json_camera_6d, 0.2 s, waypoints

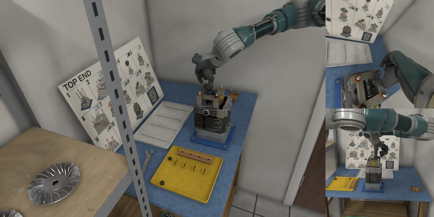R 160 -88 881, 10 79 60, -42 -52 75, 11, tips 21 28 107, 18 64 108, 6 43 74, -10 40 66, -22 39 59. Base. Camera 1443, -10 -82 -57
{"arm": {"position": [0.160, -0.088, 0.881], "rotation": [-0.904, 0.325, -0.278, -0.416, -0.519, 0.746], "gripper": 0.011, "thumb": [0.021, 0.028, 0.107], "index": [0.018, 0.064, 0.108], "middle": [0.006, 0.043, 0.074], "ring": [-0.010, 0.040, 0.066], "little": [-0.022, 0.039, 0.059]}, "base": [0.000, 0.000, 0.000]}

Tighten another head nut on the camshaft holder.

{"arm": {"position": [0.163, -0.085, 0.877], "rotation": [-0.701, 0.468, -0.538, -0.709, -0.376, 0.596], "gripper": 0.019, "thumb": [0.020, 0.019, 0.106], "index": [0.017, 0.064, 0.108], "middle": [0.006, 0.044, 0.074], "ring": [-0.010, 0.040, 0.066], "little": [-0.021, 0.040, 0.059]}, "base": [0.000, 0.000, 0.001]}
